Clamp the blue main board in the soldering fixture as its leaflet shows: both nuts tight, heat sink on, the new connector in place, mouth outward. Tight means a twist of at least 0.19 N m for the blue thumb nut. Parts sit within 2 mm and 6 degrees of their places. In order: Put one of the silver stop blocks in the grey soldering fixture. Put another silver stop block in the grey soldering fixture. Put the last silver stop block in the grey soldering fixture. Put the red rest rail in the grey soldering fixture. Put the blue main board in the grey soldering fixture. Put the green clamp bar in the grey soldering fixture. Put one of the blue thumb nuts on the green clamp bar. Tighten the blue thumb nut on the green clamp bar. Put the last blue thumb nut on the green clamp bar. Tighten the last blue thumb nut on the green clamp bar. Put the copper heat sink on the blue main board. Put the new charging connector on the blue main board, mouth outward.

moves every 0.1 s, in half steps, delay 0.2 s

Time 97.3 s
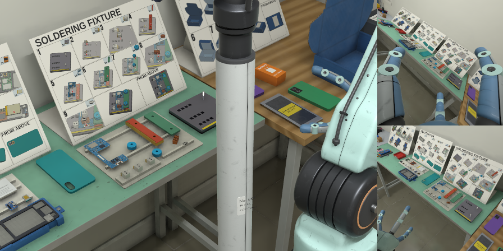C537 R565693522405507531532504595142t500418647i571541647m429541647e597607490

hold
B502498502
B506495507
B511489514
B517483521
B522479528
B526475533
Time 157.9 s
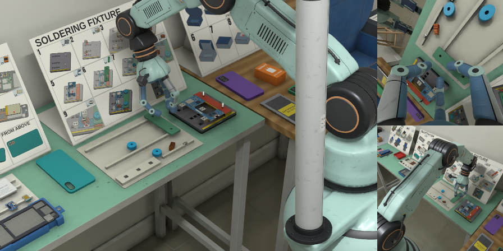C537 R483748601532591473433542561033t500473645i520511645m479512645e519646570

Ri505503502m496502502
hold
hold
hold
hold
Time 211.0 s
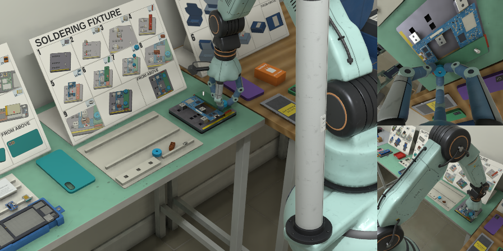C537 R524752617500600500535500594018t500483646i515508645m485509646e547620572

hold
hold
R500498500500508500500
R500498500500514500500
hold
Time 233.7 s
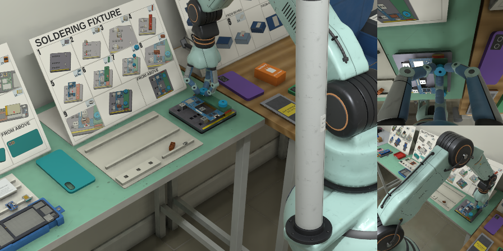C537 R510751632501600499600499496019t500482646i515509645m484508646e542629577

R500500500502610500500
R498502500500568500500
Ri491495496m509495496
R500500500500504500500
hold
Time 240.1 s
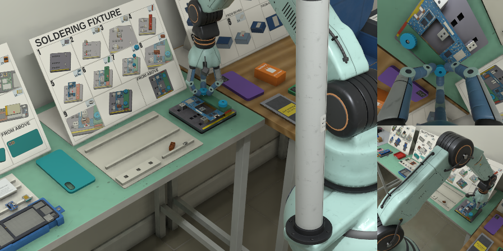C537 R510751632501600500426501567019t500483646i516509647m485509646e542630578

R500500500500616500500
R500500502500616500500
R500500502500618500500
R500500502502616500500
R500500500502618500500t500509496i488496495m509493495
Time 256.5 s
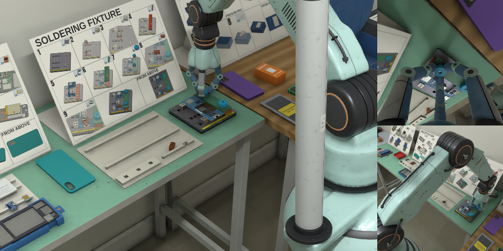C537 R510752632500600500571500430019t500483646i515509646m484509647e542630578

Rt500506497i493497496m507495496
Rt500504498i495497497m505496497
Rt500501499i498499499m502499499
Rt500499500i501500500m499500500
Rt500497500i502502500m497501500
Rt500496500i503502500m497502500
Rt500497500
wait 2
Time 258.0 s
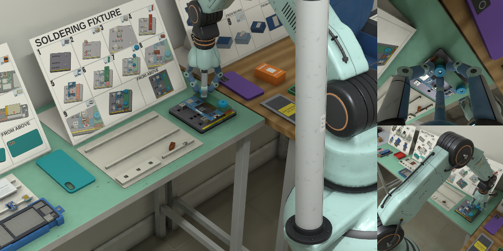C537 R510752632500600500596500470028t500478646i519511646m480511647e542630578

R500500500498384500500
R500500500498382500500
R500500500500386502500
R500500500500386502500
R500500500500382500500
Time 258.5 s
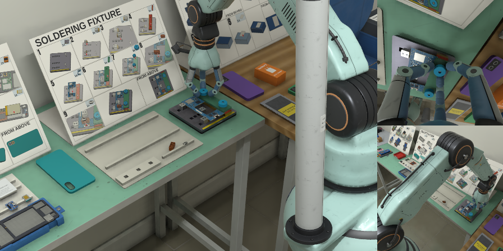C537 R510752632500600500570500572028t500478646i519511646m480511647e542630578

R500500500500384500500
R500500500498384500500
R500500500498386500500
R500500500500384500500
R500500500500384500500
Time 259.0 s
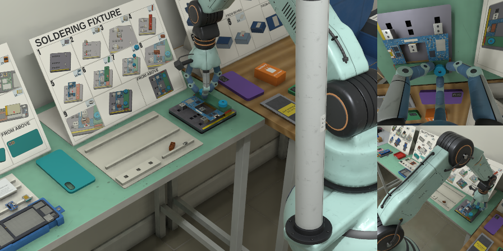C537 R510752632500600500467500595028t500478646i519511646m480511647e542630578

R500500500500382500500
R500500500500384500500
R500500500500386500500
R500500500500386500500
R500500500500386500500
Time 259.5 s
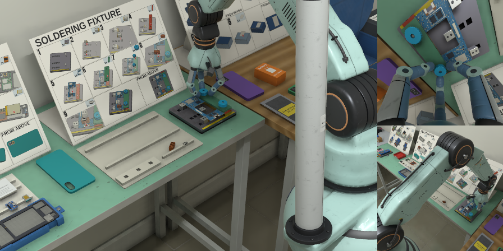C537 R510752632500600500401500512028t500478646i519511646m480511647e542630578

R500500500500386500500
R500500500500384500500
R500500500500382500500
R500500500500384500500
R500500500500386500500
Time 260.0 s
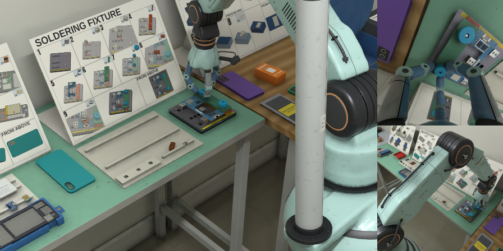C537 R510752632500600500445500417028t500478646i519511646m480511647e542630578

R500500500500392500500t500505500i496498500m505497500
R500500500500434500500
R500500500500476500500t500505500i496498500m505497500
Rt500501500i496497500m501500499
Rt500504498i495497498m507496497
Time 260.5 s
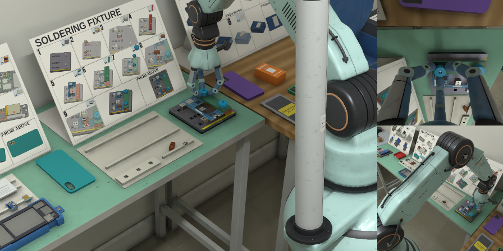C537 R510752632500600500525500403022t500482647i517510647m483510647e542630578

Rt500512494i486491492m517491491
Rt500516492i482489488m521488488
hold
hold
Rt500514493i483490490
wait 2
R500500500500542500500
R500500500500586500500
R500500500500602500500t500515493i481490489m520488488
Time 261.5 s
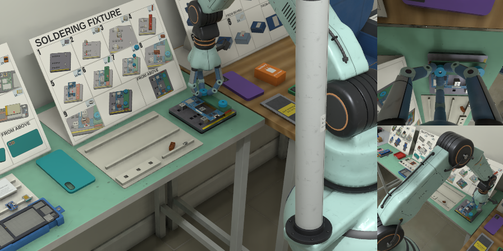C537 R510752632500600500513500401018t500483646i515508646m485509647e542630578

R500500500500600500500t500517491i479489487m522486486
R500500500500600500500t500519489i476488484m524485483
R500500500500598500500t500520489i475487483m525484482
R500500500500598500500
R500498500500600498500
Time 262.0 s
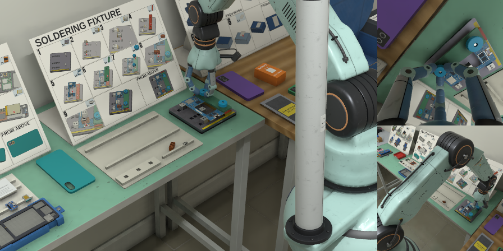C537 R510752632500600500433500425018t500484646i515508646m485509646e542630578

R500498500500600498500
R498500500500600500500
R500498502500602500500
R500498502500598500500
R500500502502576500500
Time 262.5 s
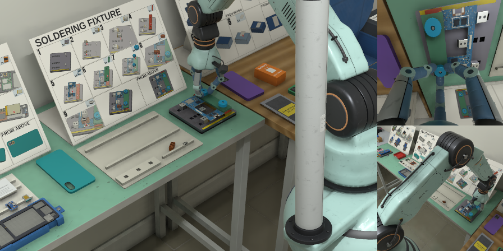C537 R510752632500600500402500521017t500484646i515508646m485509646e542630578

R500498502502556500500
R500498502500548500500
R500500502500544500500
R500498502500544500500
R500498502500546500500
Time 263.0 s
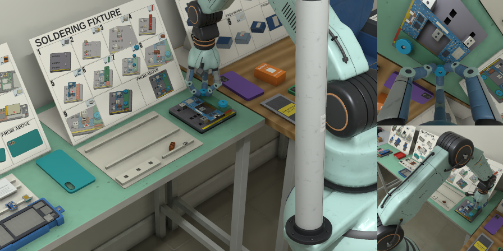C537 R510752632501600500427500568017t500483646i515508646m485508646e542630578

R500500502500546500500
R500498502500544500500
R500498502502532500500
R500498502502520500500
R500498502500516500500
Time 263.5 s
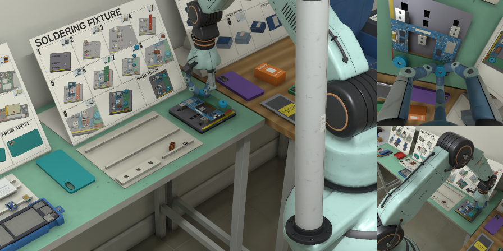C537 R510752632501600500461500592017t500483646i515508646m485508646e542630578

R500500502500514500500
R500500502500514500500
R500498502500514502500
R500498502500516502500
R500498502500516500500
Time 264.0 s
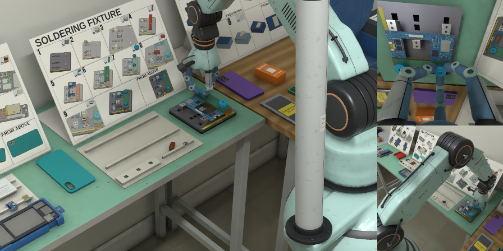C537 R510752632500600500475500597017t500483646i515508646m485508646e542630578

R500498502500514500500i474488483m524484483
R500500502502514500500
R500498502502514500500
R500498502500516500500
R500500502500528500500
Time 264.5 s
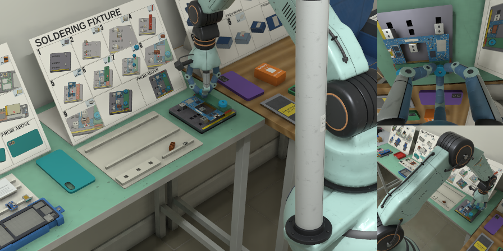C537 R510752632500600500490500599017t500483646i515508646m485508646e542630578

R500498502500536500500
R500498502500530500500
R500500502500522500500
R500498502500516500500
R500498502500514500500
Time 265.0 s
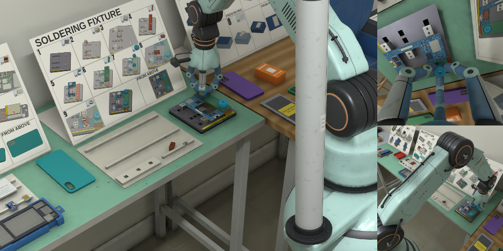C537 R510752632500600500515500599017t500483646i515508646m485508646e542630578

R500500502502514500500
R500500500500494500500
hold
hold
hold
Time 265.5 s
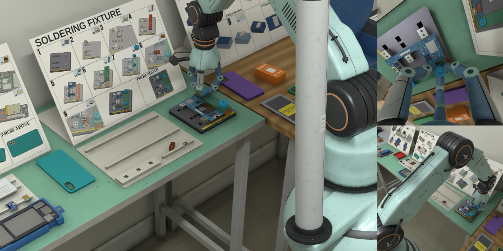C537 R510752632500600500520500598017t500483646i515509646m485508646e542630578

hold
R500500500500514500500
R500500500500524500500
R500500500500516500500
R500500500500506500500
hold
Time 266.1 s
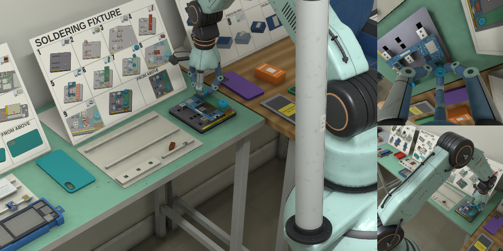C537 R510752632500600500530500595017t500483646i515508646m485509646e542630578

Ri474489483m523482484
R500500500500504500500
R500500502500514500500
R500500502500522500500
R500500500500516500500
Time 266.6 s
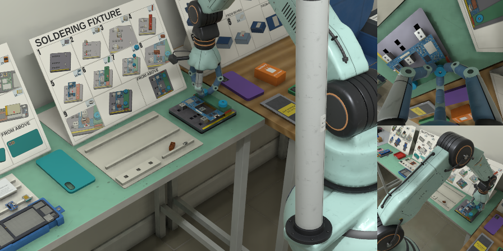C537 R510752632500600500535500594018t500483646i515508646m485509646e542630578

hold
hold
R500500500500510500500
R500500502500518500500
hold
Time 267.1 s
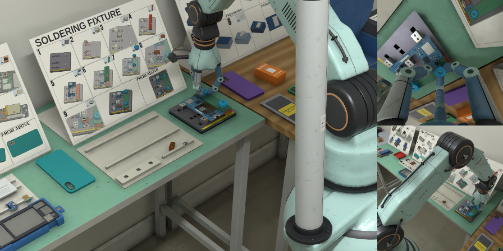C537 R510752632500600500544500590018t500483646i515508646m485509646e542630578

R500500500500504500500
hold
hold
R500500500500508500500i473490483m523481483
R500500502500516500500
hold
